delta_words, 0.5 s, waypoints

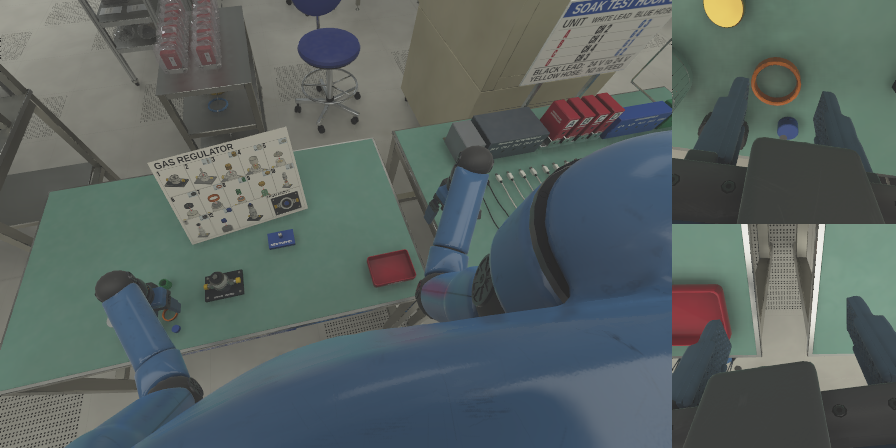R 321 739 453, 0 100 0, 92 0 39, 94. L -501 871 197, 0 100 0, 98 0 21, 54. Base. Camera 916, 0 87 49, 100 0 0

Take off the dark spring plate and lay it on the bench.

R right 0 L right 118 up 70 away 71 tipaway 0 close 5
